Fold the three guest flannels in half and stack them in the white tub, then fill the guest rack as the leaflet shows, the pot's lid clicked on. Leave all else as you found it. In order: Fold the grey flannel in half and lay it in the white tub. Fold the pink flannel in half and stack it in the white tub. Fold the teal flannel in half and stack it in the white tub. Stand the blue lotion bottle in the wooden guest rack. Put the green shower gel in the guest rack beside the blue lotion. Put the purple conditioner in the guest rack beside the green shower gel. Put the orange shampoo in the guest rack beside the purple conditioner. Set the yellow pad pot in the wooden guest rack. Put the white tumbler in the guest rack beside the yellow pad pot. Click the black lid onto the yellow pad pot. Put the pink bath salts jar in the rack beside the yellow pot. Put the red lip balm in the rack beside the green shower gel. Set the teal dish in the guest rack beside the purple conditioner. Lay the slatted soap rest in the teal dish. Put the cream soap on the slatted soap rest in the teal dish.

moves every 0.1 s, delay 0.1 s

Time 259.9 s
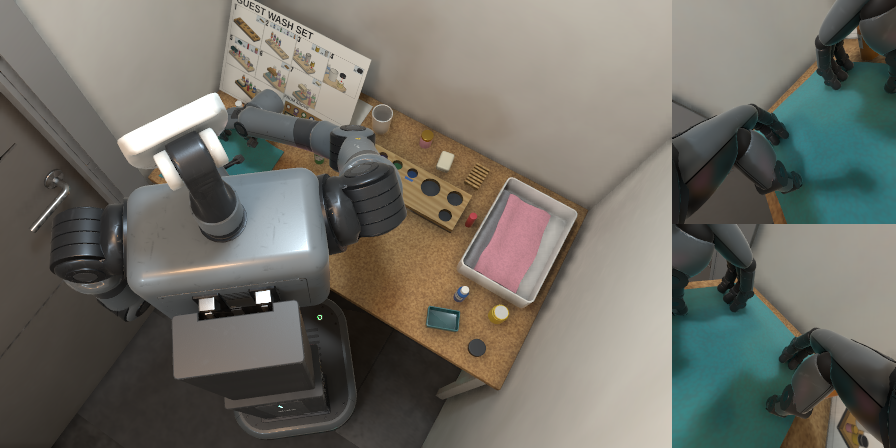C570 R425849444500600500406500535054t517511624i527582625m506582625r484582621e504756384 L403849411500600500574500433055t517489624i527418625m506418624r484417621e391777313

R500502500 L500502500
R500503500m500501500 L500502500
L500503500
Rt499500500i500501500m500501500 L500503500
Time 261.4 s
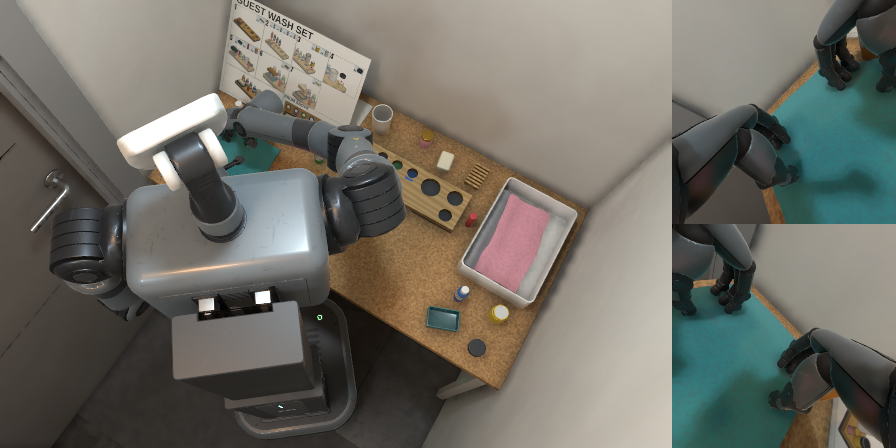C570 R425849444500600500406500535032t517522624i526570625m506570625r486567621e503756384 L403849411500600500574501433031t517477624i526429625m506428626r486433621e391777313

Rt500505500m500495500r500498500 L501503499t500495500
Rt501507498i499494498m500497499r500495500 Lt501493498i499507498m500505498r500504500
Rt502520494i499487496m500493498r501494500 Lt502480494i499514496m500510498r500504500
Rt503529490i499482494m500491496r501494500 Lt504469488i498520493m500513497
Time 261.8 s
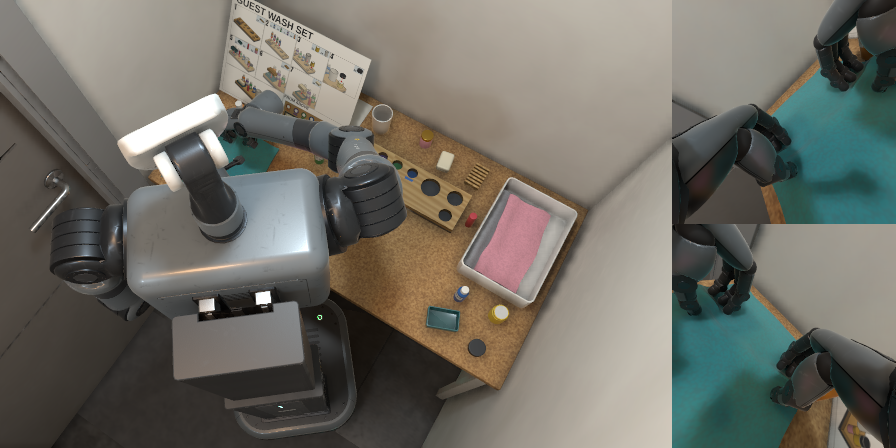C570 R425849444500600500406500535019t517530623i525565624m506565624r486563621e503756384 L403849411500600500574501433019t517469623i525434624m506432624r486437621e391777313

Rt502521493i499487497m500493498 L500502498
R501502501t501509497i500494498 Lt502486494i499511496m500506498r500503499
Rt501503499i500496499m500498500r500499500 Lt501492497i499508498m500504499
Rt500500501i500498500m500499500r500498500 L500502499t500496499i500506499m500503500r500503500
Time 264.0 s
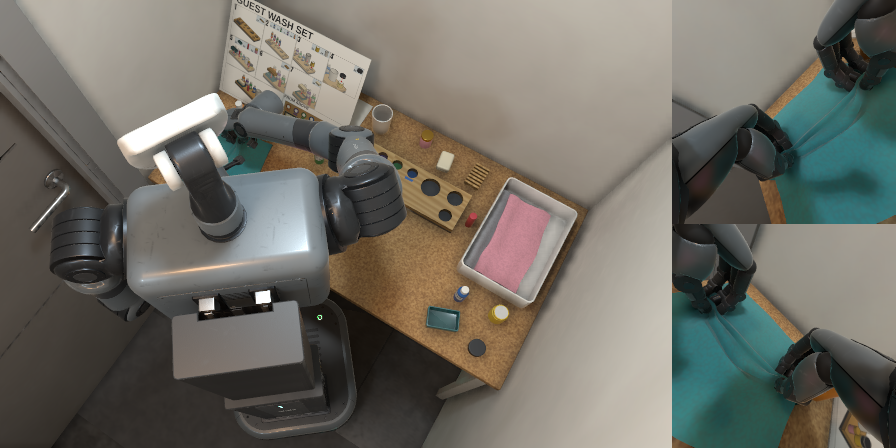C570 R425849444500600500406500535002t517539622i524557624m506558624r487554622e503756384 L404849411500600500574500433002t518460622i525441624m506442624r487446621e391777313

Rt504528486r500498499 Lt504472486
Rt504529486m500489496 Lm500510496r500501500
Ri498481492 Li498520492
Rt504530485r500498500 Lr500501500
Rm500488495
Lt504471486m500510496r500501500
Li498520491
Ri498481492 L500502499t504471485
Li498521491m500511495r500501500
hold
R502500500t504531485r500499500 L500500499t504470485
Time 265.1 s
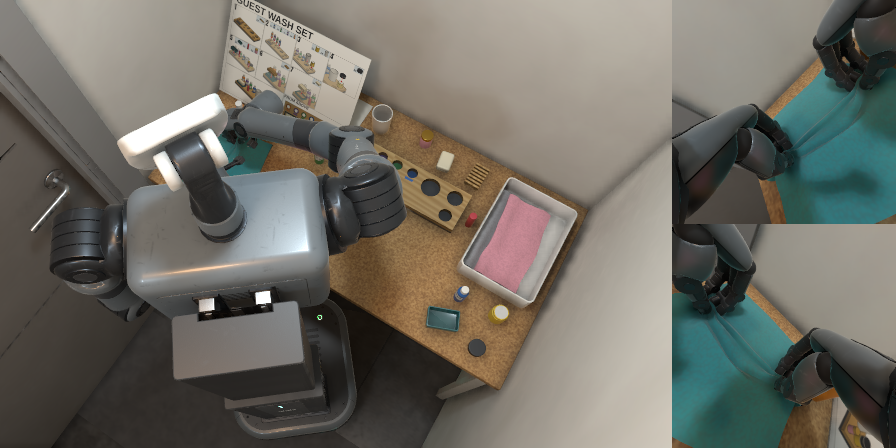C570 R425849444499600500406500535002t517538622i524556624m506557625r487552621e503756384 L404849411500600500574500433001t518460622i525442625m506442624r487448621e391777313

R502496500 L500496499e494499501
R501491500 L500491500e492499501
R500486500i498480491r500499500 L500486501r500501500
R500482500t505532484m500488494 L500482500i498522491
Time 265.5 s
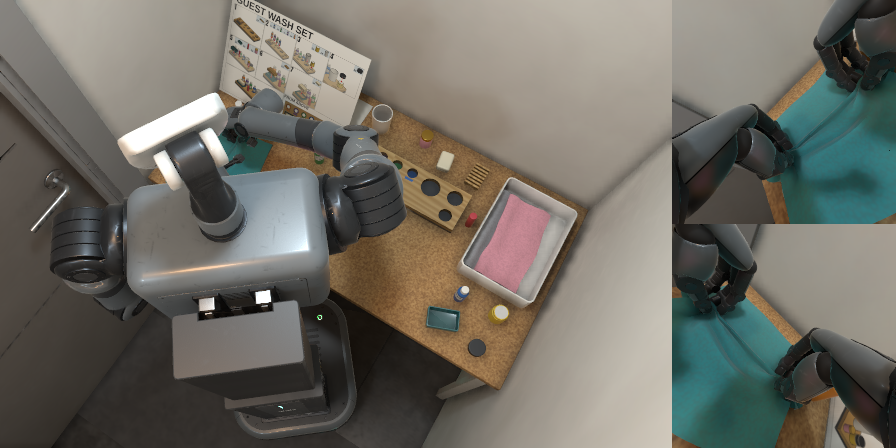C570 R425846444500600500406500535002t517538623i524556625m506557625r487551621e506756384 L404847411500600500574500433001t518460622i525442625m506443624r487449621e389777313

R500480500 L500479500
R500479499 L501478501
R499478499 L501478501t504469484m500511495
R499478500 L500478500i498522490
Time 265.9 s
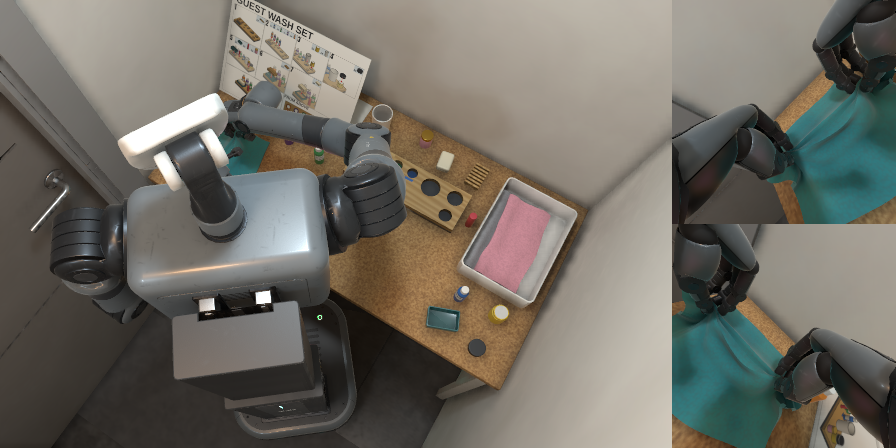C570 R425836443500600500406500535002t517538623i524556625m506557625r487550621e513755386 L404836411500600500574500433001t517460622i524442625m506443624r487449621e389777311

R499477501 L500478500r500501500
R500478500 L500478500
R500478500 L500478500
R501478499 L500479500500501500500e496499501
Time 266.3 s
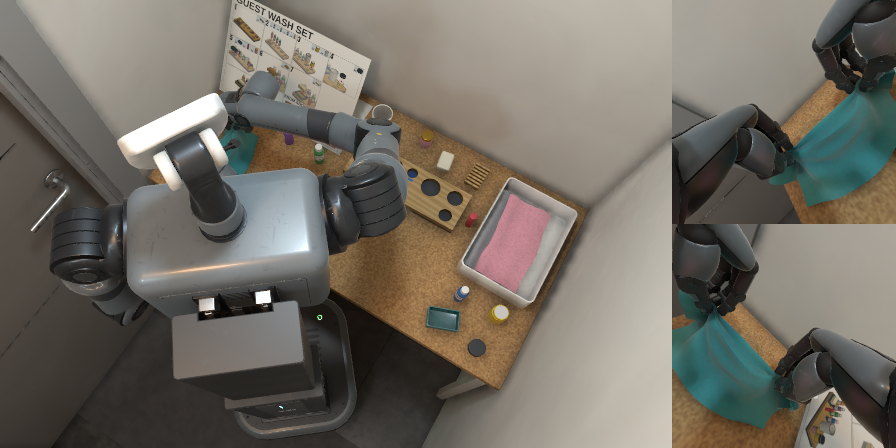C570 R425827443500600500406500535002t517538623i524556625m506557625r487550621e517753387 L404827411500600500574500433001t517460622i524442625m506444624r487450621e389777310

R502478499500501500500 L500479500500502500500
R502479497500503500500 L500479500500503500500
R503480496500504500500 L500479499500504500500
R504480495500505500500 L500479499500505500500
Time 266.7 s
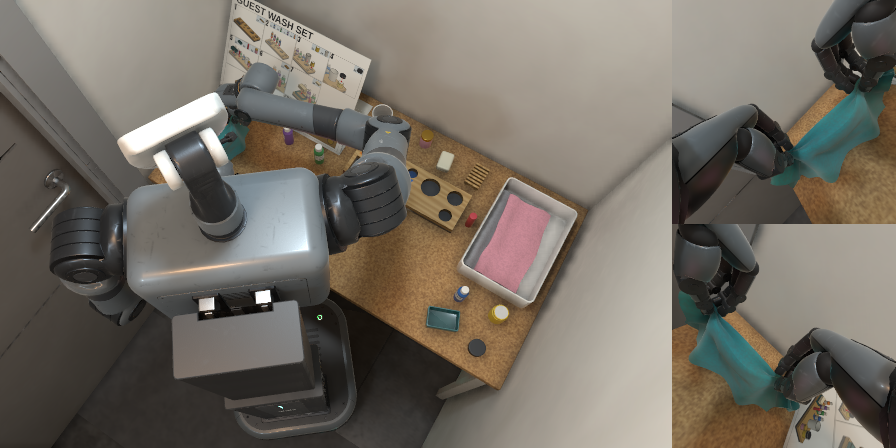C570 R426817442500600500408500538002t517538623i524556625m506557625r487550621e523751387 L404817411500600500571500430001t517460622i524442625m506444624r487450621e387776310

R506480494500506500500 L499480499499506500500
R507481493500507499500 L499481498499507500500
R507482492499508499500 L499482498500508500500
R507484491499509500500t505532484e512501495 L499484498500509500500
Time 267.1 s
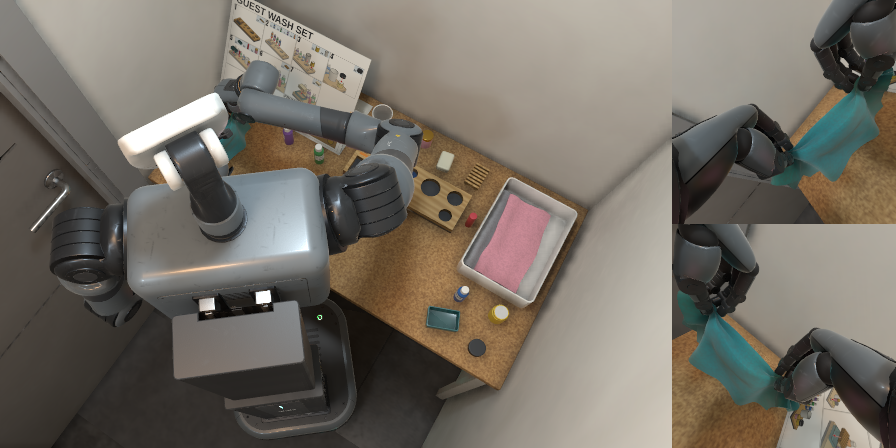C570 R429809439500600500412500548002t516538623i524556625m506557625r487550621e528752385 L404809410500600500564500423000t517460622i524442625m506444624r487450621e384776309

R508485491500509500500 L499485499500510500500
R508487490500510500500 L500487499500510500500
R508490489500511500500 L500489498500510500500
R508492490500510500500 L500492498500510500500e486496497
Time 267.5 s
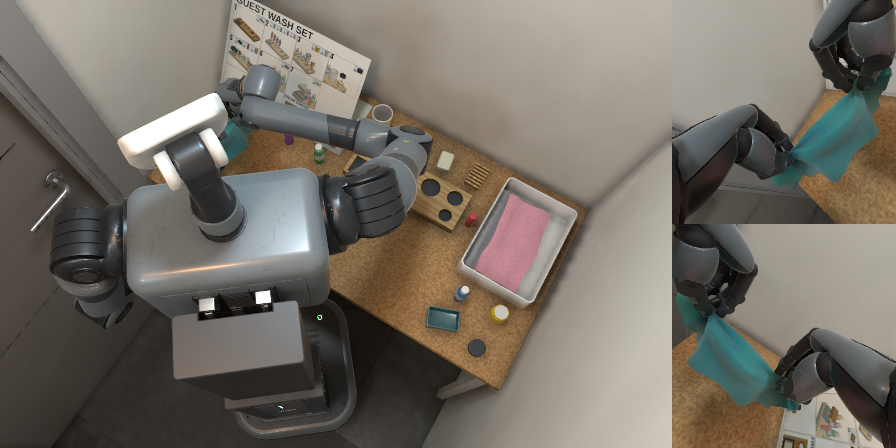C570 R432803435500600500421500561002t516538623i524556624m506558625r487550621e533754381 L403803410500600500551500414000t518460622i524442625m506444624r487450621e380775308

R507494491500508499500 L500494498500509499500
R506496492500507499500 L500495499500507499500
R504497495500505500500 L499497500500505500500
R503498497500503500500 L500498500500503500500
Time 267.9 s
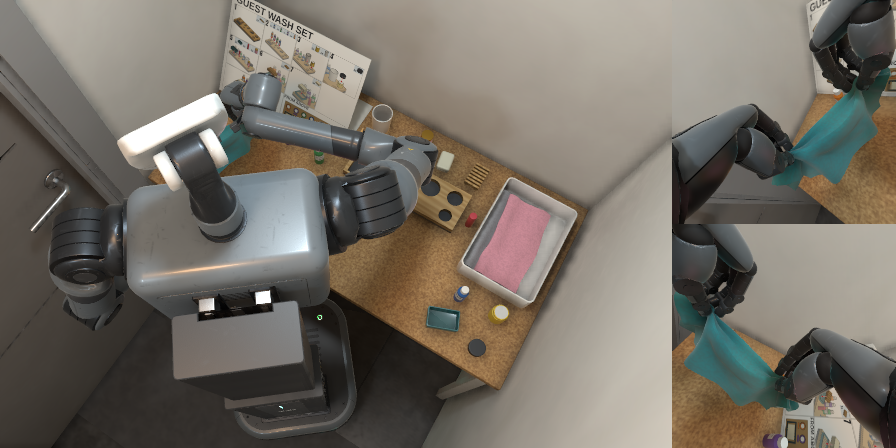C570 R435801432500600500427500569002t515538623i524555624m506558625r487550621e535756378 L403801409500600500541500409000t518460622i524442625m506444624r487450621e376773307

hold
hold
hold
hold
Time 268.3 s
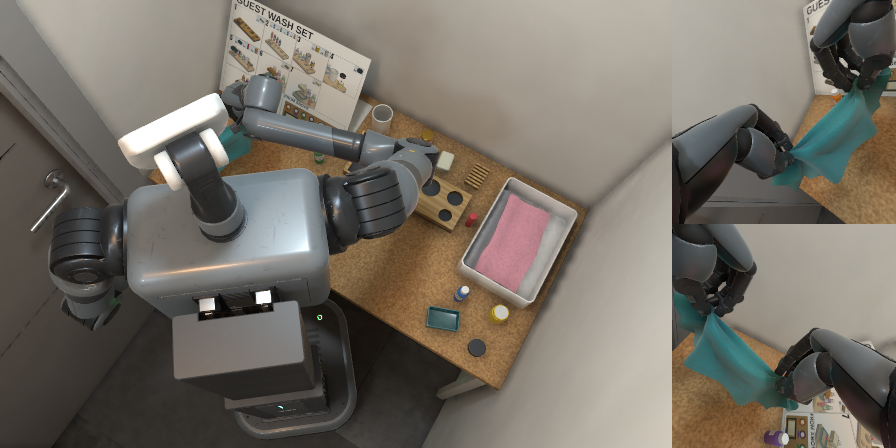C570 R435801431500600500428500570002t515538623i524555624m506558625r487550621e535756377 L404801410500600500541500409000t518460622i524442625m506444624r487450621e376773307

hold
hold
hold
hold
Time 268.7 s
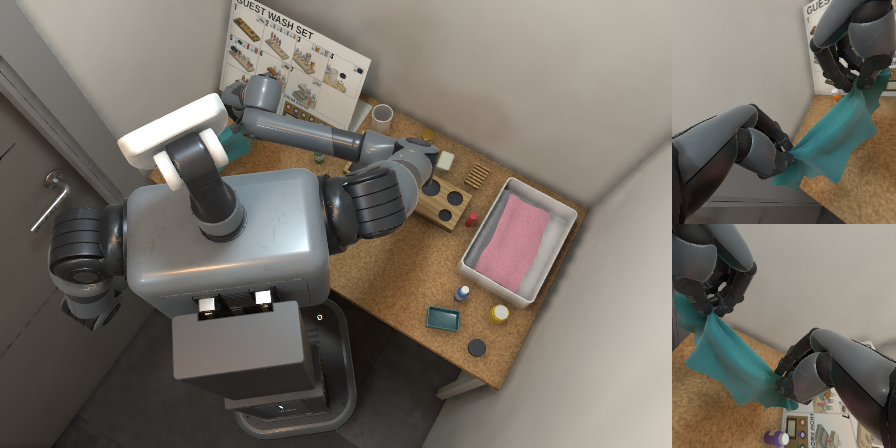C570 R435801431500600500428500569002t515538623i524555624m506558625r487550621e535756377 L404801410500600500541500409000t518460622i524442625m506444624r487450621e376773307

hold
hold
hold
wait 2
B500500499
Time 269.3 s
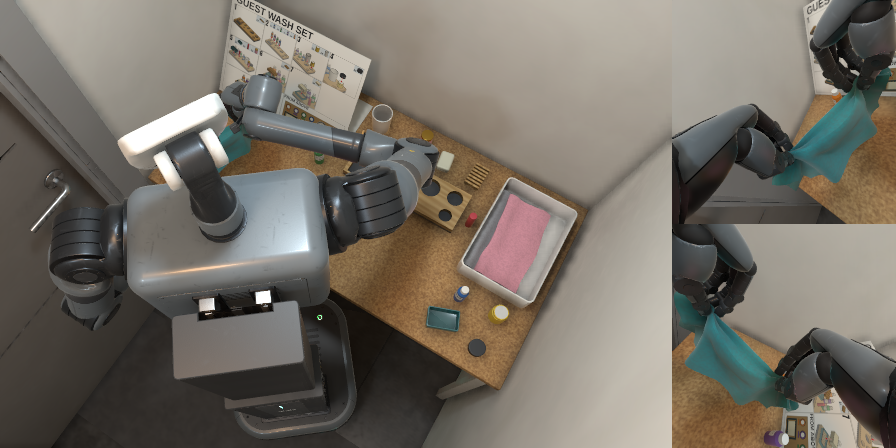C570 R435801431500600500428500569002t515538623i524555624m506558625r487550621e535756377 L404801410500600500541500409000t518460622i524442625m506444624r487450621e376773307

B498500494
B494500483
B488500470
B482501458
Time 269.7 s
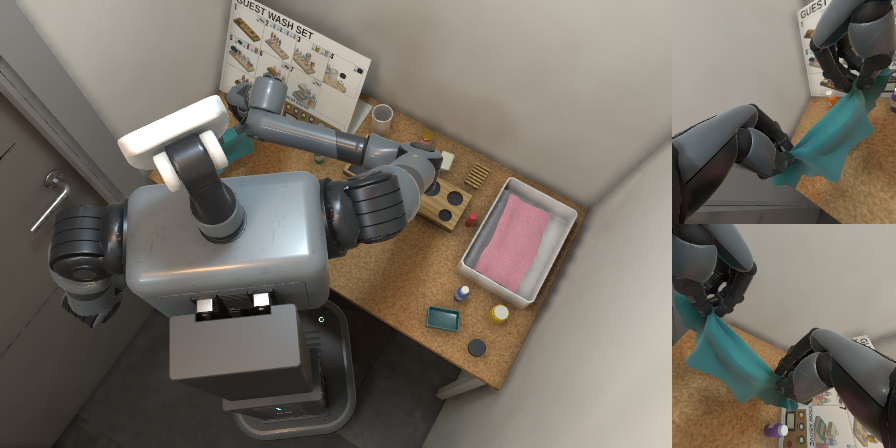C570 R442801430500600500432500574002t515538623i524555624m506558625r487550621e539756370 L410801410501600500535499406000t518460622i524442625m506444624r487450621e376773309

B478501450
R502499497r500499499 L502499498 B475501444
R501499499 B472501440
Rm500487494 L499500500500501500500 B471501434
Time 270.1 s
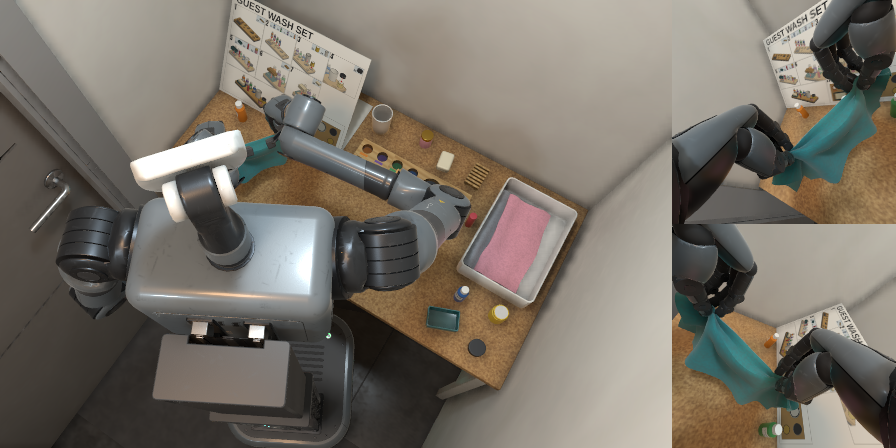C570 R467801419500600500447500585002t515538623i524555624m506558625r487550621e551756342 L432801406500600500517500401000t519459622i524442625m506444624r487450621e379773314

R499499500500501500500 B471501433
R500500499 B473501435
Rr500499500 B475501440
B478501448
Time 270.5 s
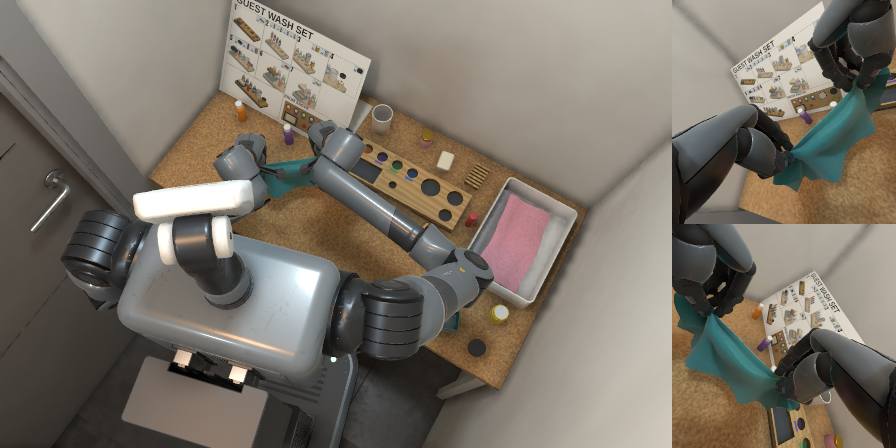C570 R491801402500600500467500594002t514538623i524555624m506558625r487550621e557756310 L454801397500600500495500400000t519459622i524442625m506445624r487450621e383773318

B482500457
B487500469
R498500502 B493500481
L499501502
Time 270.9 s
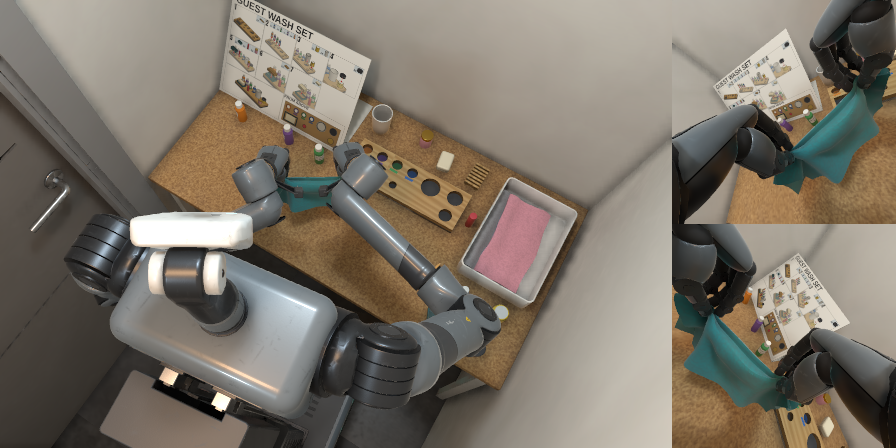C570 R501801392500600500477500597002t514538623i524554624m506558625r487550621e557756294 L463801390500600500485500401000t519459622i524442625m506445624r487450621e385773319

L499501502500499500500
R500501502
hold
R500499499500499500500
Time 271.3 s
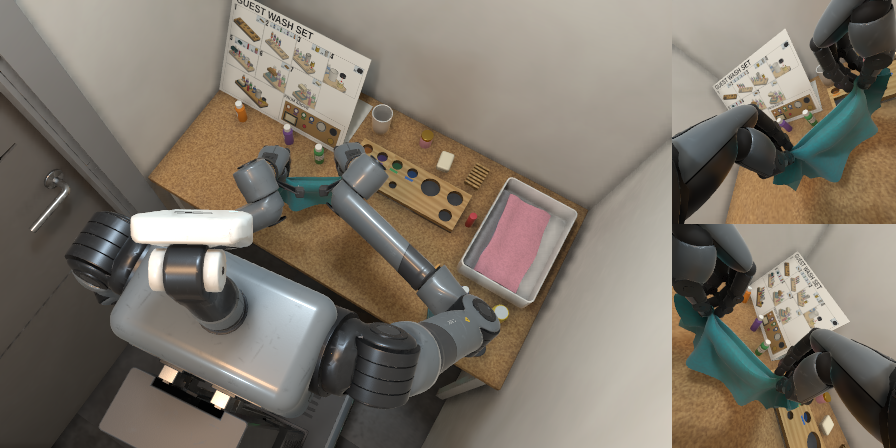C570 R501801393500600500477500597002t514538623i524554624m506558625r487550621e557756294 L463801391500600500486500401000t519459622i524442625m506445624r487450621e385773319

hold
hold
hold
hold
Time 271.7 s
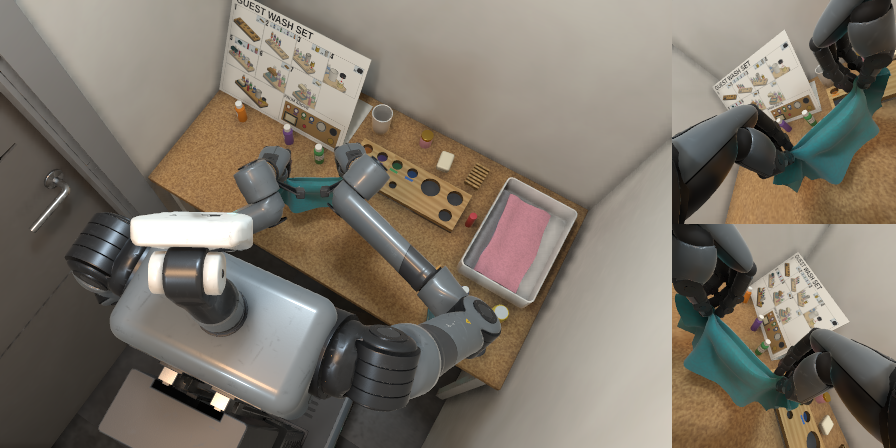C570 R501801393500600500476500597002t514538623i524554624m506558625r487550621e557756294 L463801391500600500486500401000t519459622i524442625m506445624r487450621e385773319

hold
hold
hold
hold
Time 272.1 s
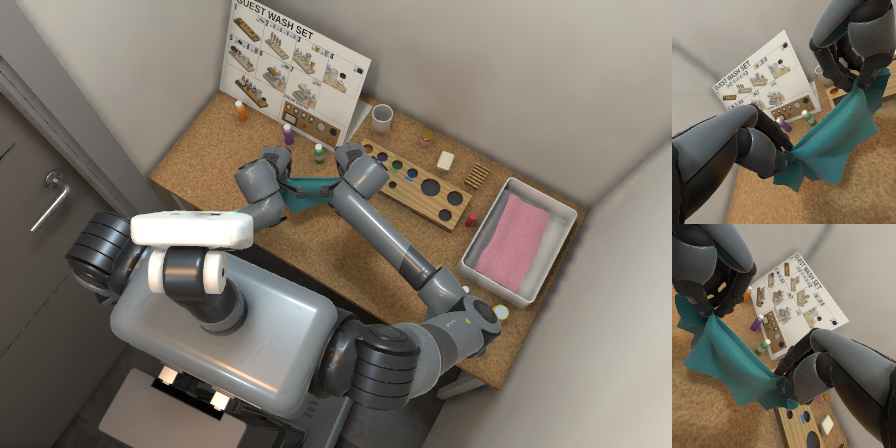C570 R501801393500600500476500597002t514538623i524554624m506558625r487550621e557756294 L463801391500600500486500401000t519459622i524442625m506445624r487450621e385773319

hold
hold
hold
hold
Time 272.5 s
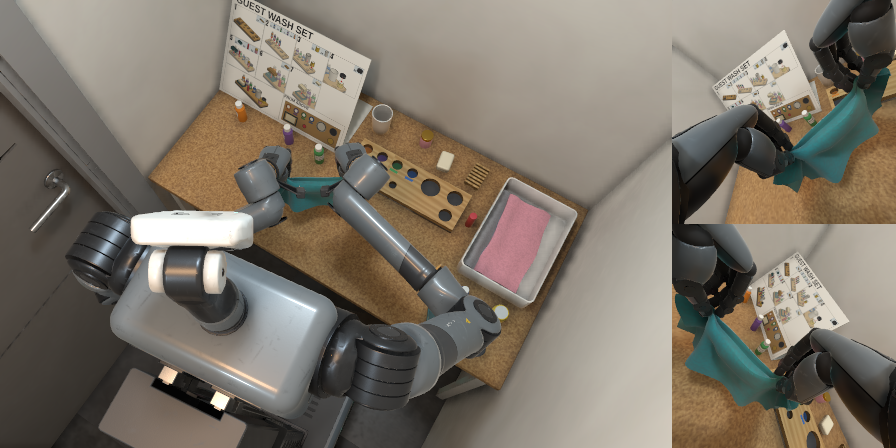C570 R501801393500600500476500597002t514538623i524554624m506558625r487550621e557756294 L463801391500600500486500401000t519459622i524442625m506445624r487450621e385773319

hold
hold
R500499499500502500500 L500499502500502500500
R500498498500504500500 L501498504500505500500
R500497497500506500500 L502497507500508500500
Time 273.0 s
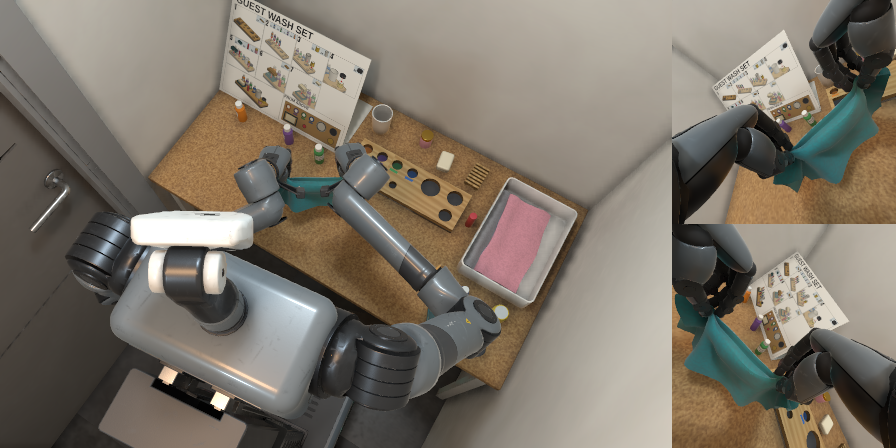C570 R501801393500600500477500597002t514538623i524554624m506558625r487550621e557756294 L463801391500600500485500401000t519459622i524442625m506445624r487450621e385773320

R501497495500509500500 L502497510500510500500
R501496494500510500500 L502496511500512500500
R501495495500511500500 L503496511500513500500
R500496495500511499500 L503496512500513500500
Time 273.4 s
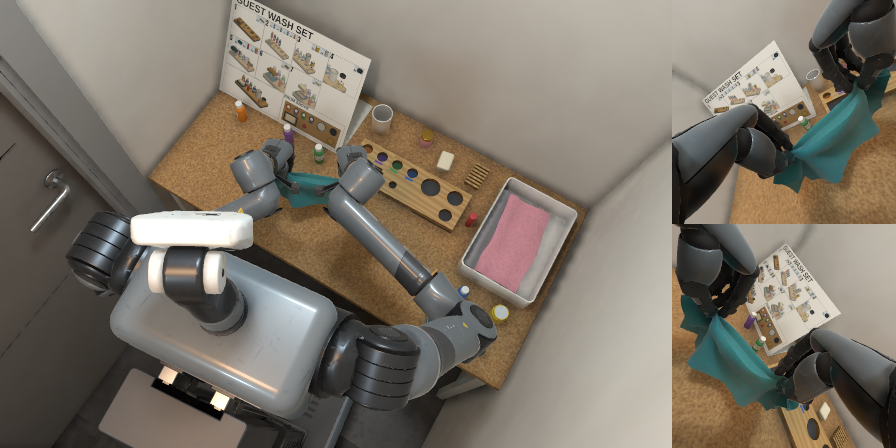C570 R502799391499600500491500600001t513538623i524554624m506558625r487550621e555759291 L464799396500600500468500405000t519459622i524442625m506445624r487450621e382771326

R500497494500511499500 L504496513500513500500
R500497494500512500500 L504497512500514499500
R499498494500512500500 L504498512500514499500
R498499495500511500500 L505499511500513500500
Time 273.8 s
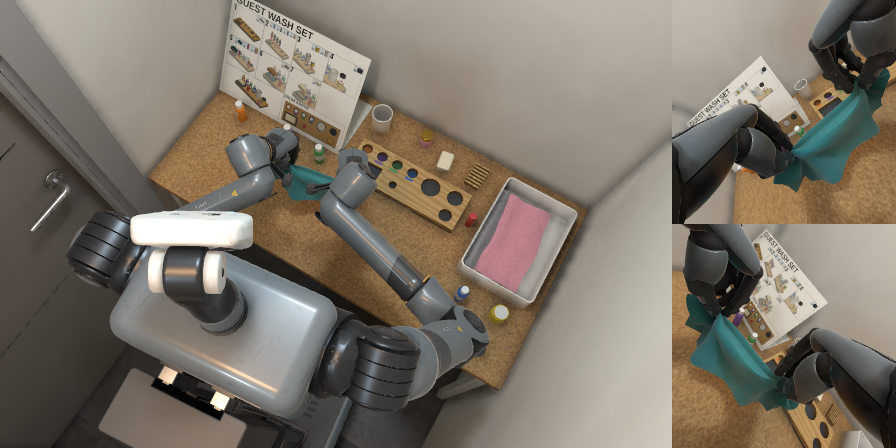C570 R502798388500600500508500600001t513538622i524554624m506558625r487550621e551762290 L466798401500600500450500414000t520459622i524442625m506445624r487450621e380768332

R498499495500511499500m500486494 L506498511500513500500
R498499495499511499500 L506499511500513500500
R498499495499511500500 L506500511500513500500
R497500496500511500500 L507499511500514499500
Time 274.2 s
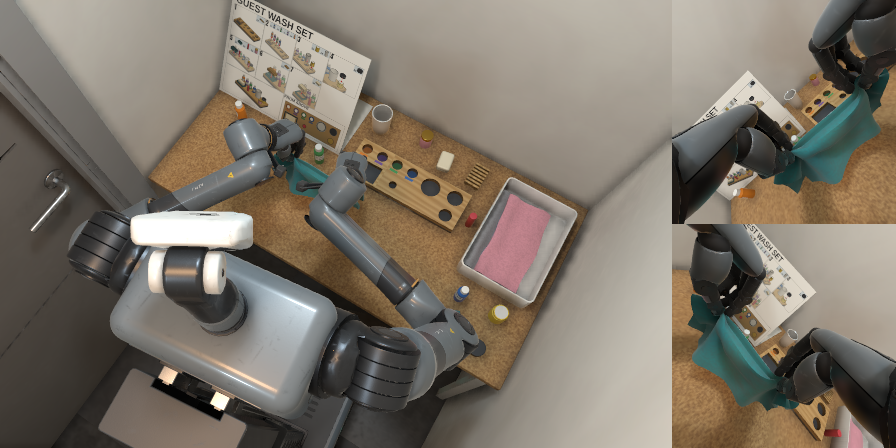C570 R501797386500600500525500597001t512538622i524554624m506558626r487550621e547765289 L469798406500600500434500425000t520459622i524442626m506445624r487450621e379765340

R496500496500512499500 L507499511500514499500
R495500496500512500500 L507499510500513500500m500509496
R495499496500511500500e491503504 L507500510500513500500
R496499497500511499500 L509500509500514500500
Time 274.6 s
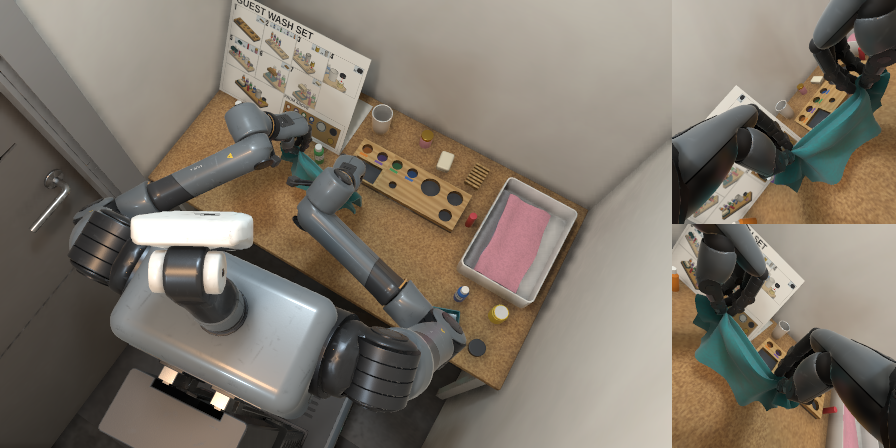C570 R499797384500600500542500591001t512538622i524553624m506558626r487550621e542767290 L472797410500600500420500440000t520458622i524442626m506446624r487450621e380761347

R496500497500511499500 L509499509500514500500t502471485i498523490
R495500497499511500500 L509499509500513500500
R494499498499511500500 L509500508500513500500
R494500498500511500500 L509500508500513499500m500509496r500501500
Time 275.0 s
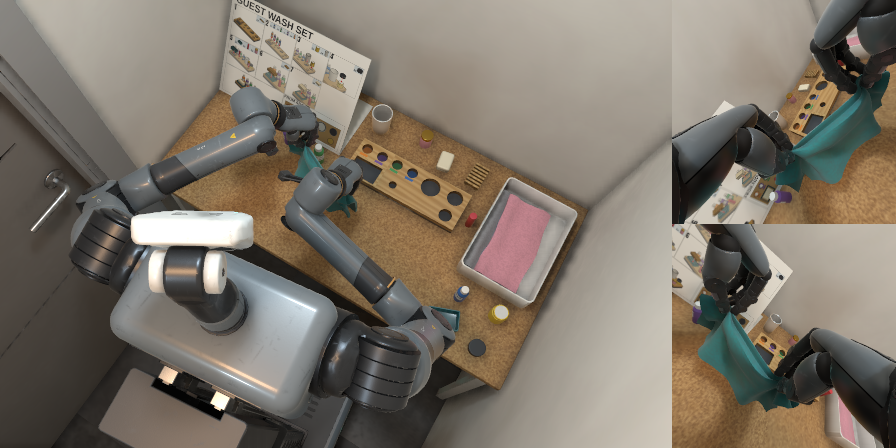C570 R497797383500600500556500583001t512538622i524553624m506558626r487550621e536769293 L476797414500600500409500458000t520458622i525441626m506446624r487450621e382758355

R494500498500511500500 L509499508500513499500
R495500499500510500500 L509500507500512500500t502471485
R496500499500508500500 L507500505500510500500i498524489m500509495
R497500499500506500500 L505500504500507500500
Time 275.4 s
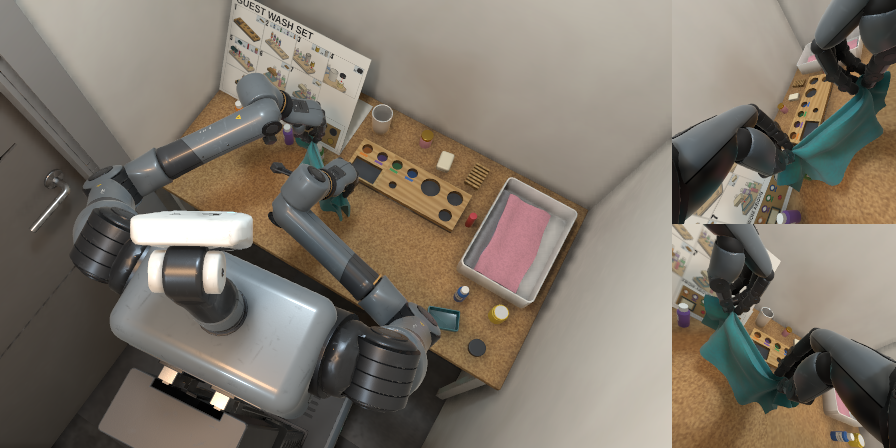C570 R495797383500600500568500573001t511539622i524553624m506558626r487550621e531770294 L480797418500600500403500476000t520458622i524442626m506446624r487451621e386755360

R497499499500504500500 L503499503500504500500
L502499501500502500500
hold
hold
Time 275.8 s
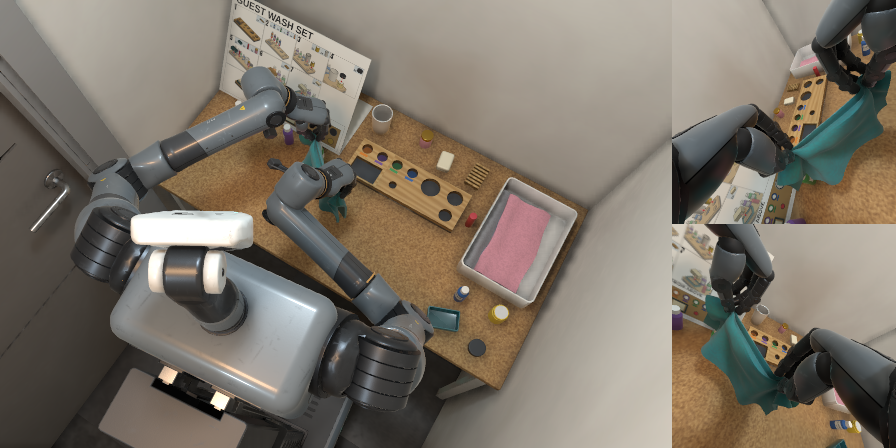C570 R494797383500600500572500570001t511539622i524553624m506558626r487550621e529770295 L481797418500600500402500481000t520457622i524442626m506446624r487451621e387754362

hold
B500500499
B503500494
B507500484
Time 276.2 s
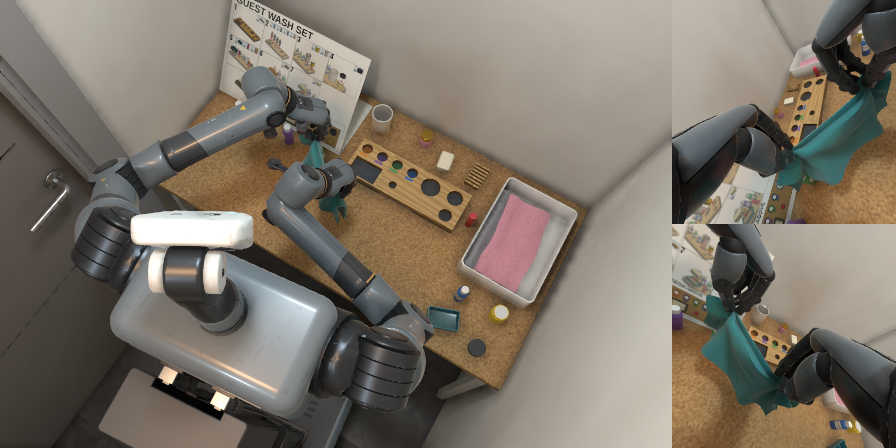C570 R494797383500600500572500570001t511539622i524553624m506558626r487550621e530770295 L482797418500600500402500481000t520457622i524442626m506446624r487451621e388754362

B511500472
R503501501499501500500 B515499461
L503501501 B520499452
B524499444
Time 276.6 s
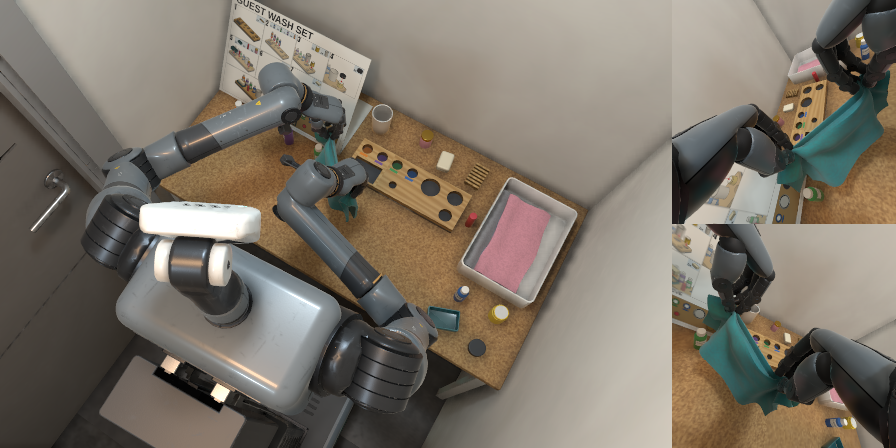C570 R503797383500600500577500564001t511539622i524553624m506558626r487550621e532770293 L493797420500600500401500488000t520457622i524442626m506446624r487451621e396754370

B527498438
L502500501500501500500 B529498430
R501500499t510532485 L502500500 B531498426
B532497423
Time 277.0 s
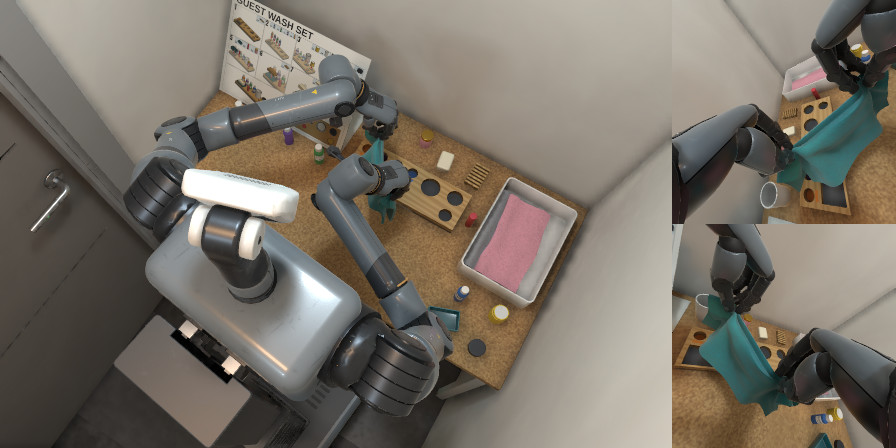C570 R532797382500600500589500546000t511539622i524553624m506558626r487550621e542770287 L531797420500600500401500510000t521457622i525441626m506447624r487451621e428754394

B534497420
R501500498i499483492 B534497420
Rm500485493 B534497422
Rt511532484 B533497424
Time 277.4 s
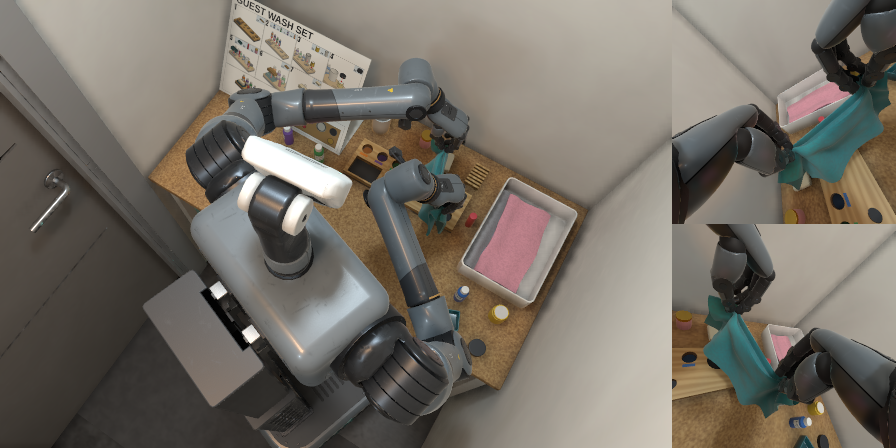C570 R563797372500600500597500523000t510539622i524553624m506559626r487550621e550770277 L571797409500600500406500534000t521457622i525441626m506447624r487451621e466754409

Rr500498500 B531498429
B529498434
B526498439
B523498446
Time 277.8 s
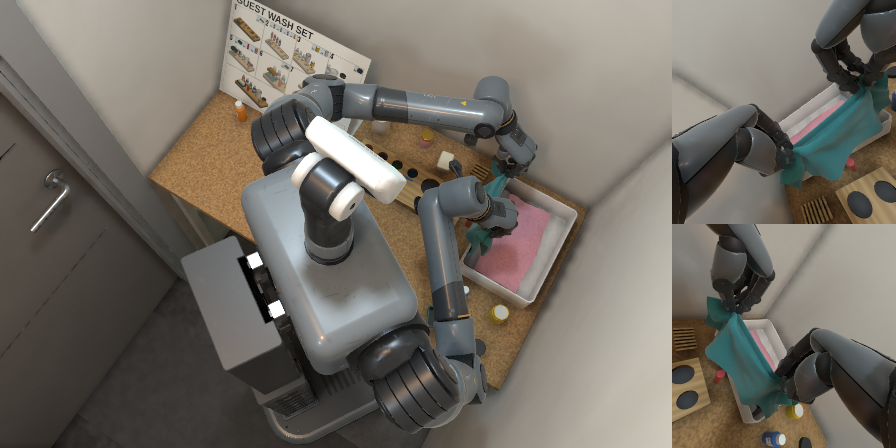C570 R589797358500600500600500502000t510539622i524552624m506559626r487549622e556770268 L604797392500600500415500553000t522457622i525441626m506448623r487451621e500754415

B519498456
R498500500500500499500 L498499501 B515499466
B511499476
B506499485
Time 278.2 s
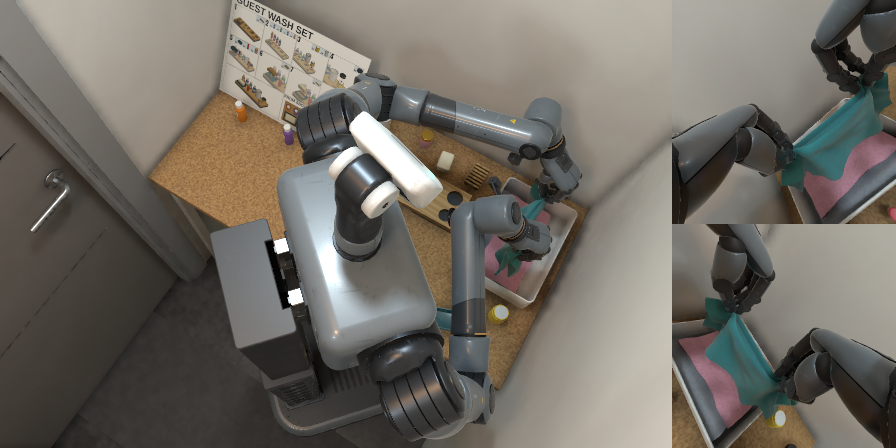C570 R602797347500600500599500489000t510539622i524552624m506559626r487549621e558770263 L622797379500600500423500563000t522457622i525441626m506448623r487451621e518754415

R498499501 L498499502
hold
R498499500
hold
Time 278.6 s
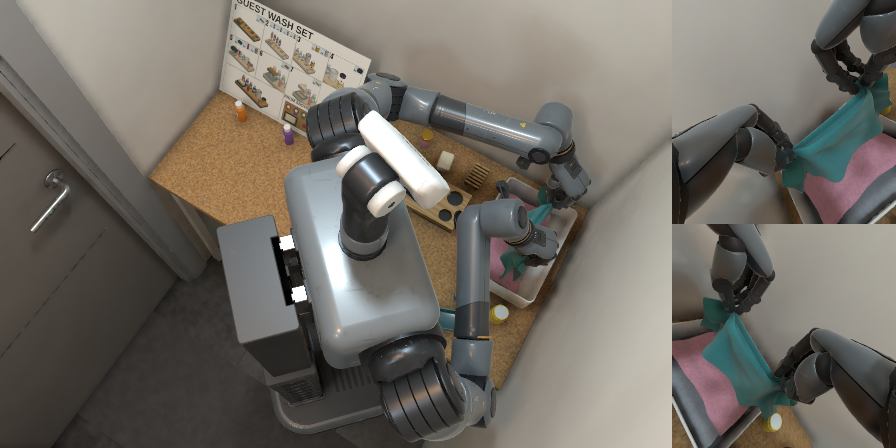C570 R603797346501600500599499488000t510539622i524552624m506559626r487549621e558770263 L623797378500600500424500565000t522456622i525441626m506448623r487451621e520754415

L501500501500499500500
hold
hold
hold
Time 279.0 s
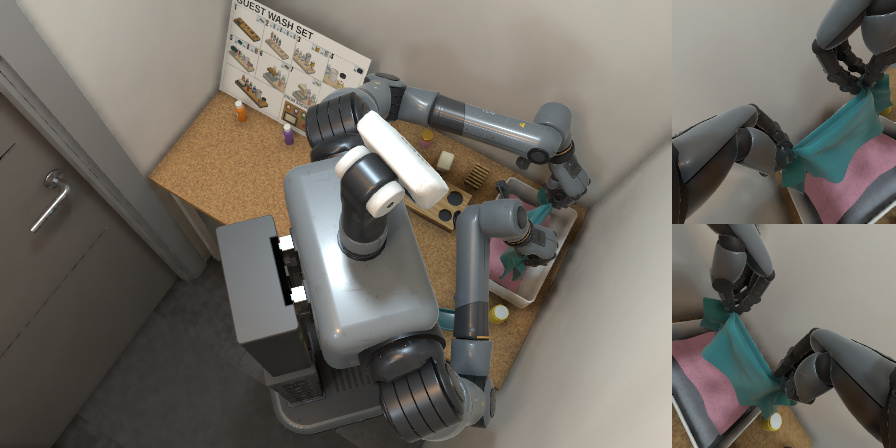C570 R603797345501600500599499487000t510539622i524552624m506559626r487549621e558770263 L623797378500600500423500564000t522456622i525441626m506448623r487451621e520754415

hold
L500500500
hold
hold
R502501500500500498500 L502501500499500498500
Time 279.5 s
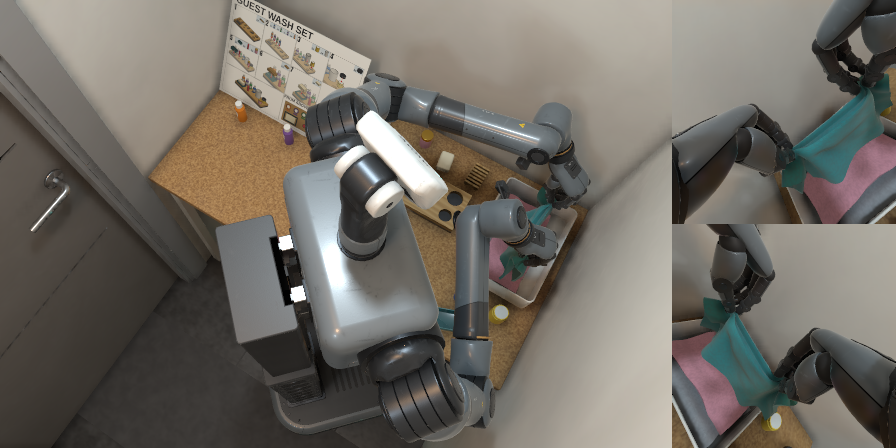C570 R603797345501600500599499487000t510539622i524552624m506559626r487549621e557770263 L623797377500600500423500564000t522456622i525441626m506448623r487451621e520754415

R504502500499500495500 L504502500497500497500
R506503499499501493500 L506504501495500495500
R508505499499501491500 L508505500494500492500
R510507499498502488500 L510507500493499491500
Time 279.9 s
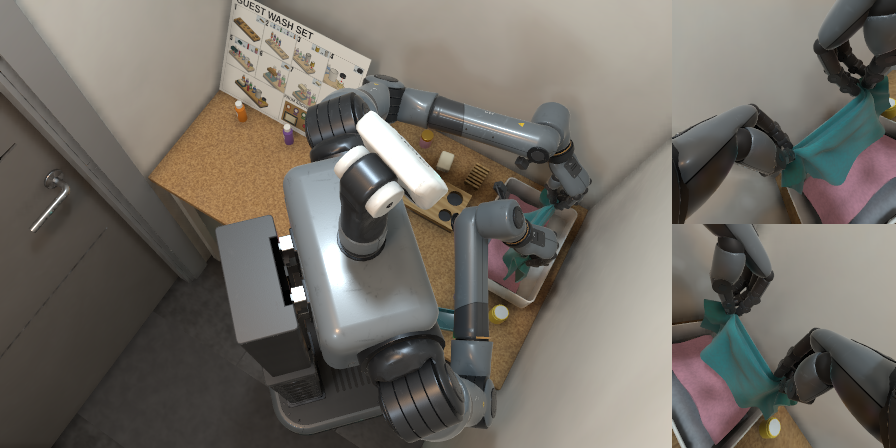C570 R606798345508600499599491487000t510539622i524552624m506559626r487549621e558770262 L626798377506600494424508564000t522456622i525441626m506448623r487451621e518756414

R511507499498502487500i499483492 L511507500492499490500
R512507498498501487500 L511507499492500489500
R512507498498501487500 L512507499492500489500t500472485
R512506497498502487500 L513506498492499490500
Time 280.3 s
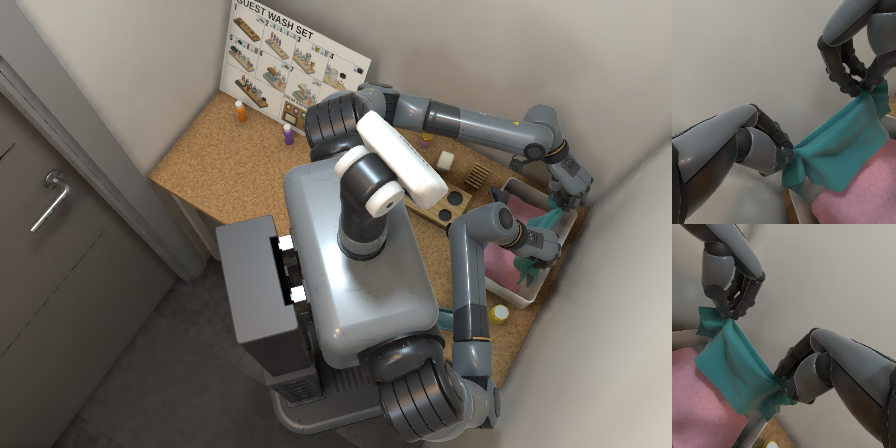C570 R611801345527596495595472485000t509540622i524552624m506559626r487549621e560769262 L631801377521596483426527561000t522456622i525441626m506448623r487451621e516759411

R513506496498502487500 L513506496491499490500
R514505495498502487500 L513505495491500489500
R514504494498502487500 L514505493492500489500
R514504492498502488500 L515504493492500490500
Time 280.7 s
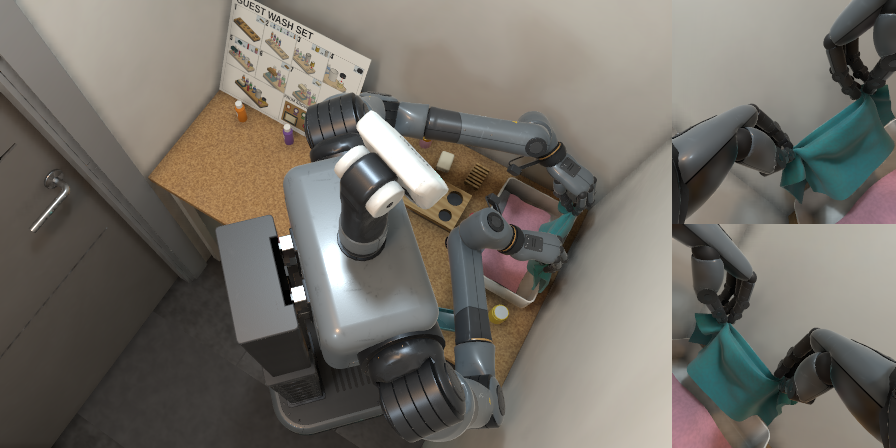C570 R618803343545589491587454483000t509540622i524552624m506559627r487549621e562768262 L637803375536589471431546556000t522456622i525441626m506448623r487451621e518762406

R514505491498502488500e507496499 L514504491492500491500
R513507492498502489500 L512506492493500492500
R511509493498501491500 L510508494495500493500
R507511496499501493500m500483492 L507511495496500494500
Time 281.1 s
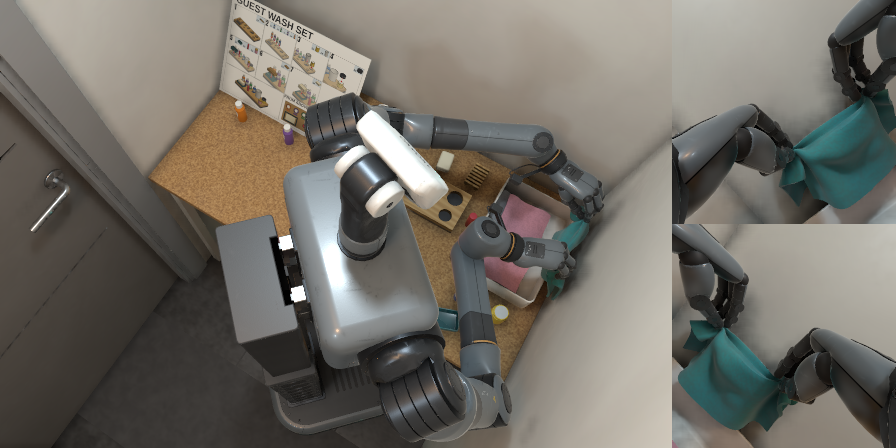C570 R624806339559580487578439483000t509540622i524552624m506560627r487549621e564767262 L643806371546580462438560550000t522455622i525441626m506448623r487451621e522765400

R503514498499501495500 L504514497497500496500
R499516500 L500516500498500498500
R496517502 L497516502
R493517504501500501500 L493516504
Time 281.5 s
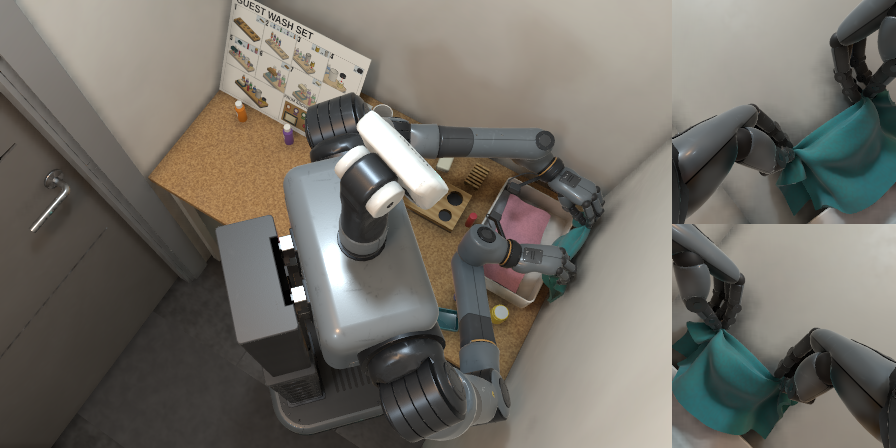C570 R626812338564576485574435483000t509540622i524552624m506560627r487549621e562768265 L645812371551576459441565548000t522455622i525441626m506448623r487451621e524766395

R491515505501500502500 L491516505501500502500
R489514506501500503500 L489515506502500503500
R489514506501500504500 L488514507503500503500
R489513507501500504500 L489513506503500503500
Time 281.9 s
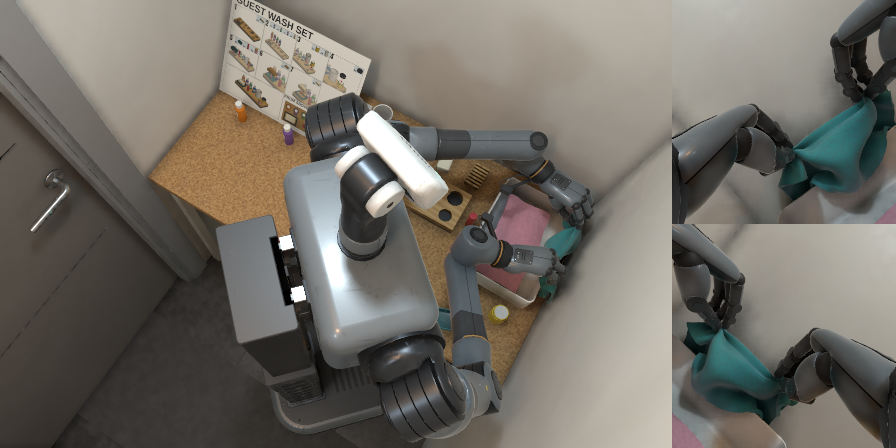C570 R622819341561578486576437482000t509540622i524552624m506560627r487549621e559769268 L641819373548578460439563549000t522455622i525441626m506448623r487451621e522767395

R491511505500500503500 L491511506502500502500
R493507504500500502500 L494508504501500502500
R495505502500500502500 L496505503
R497503502 L497502501501500501500
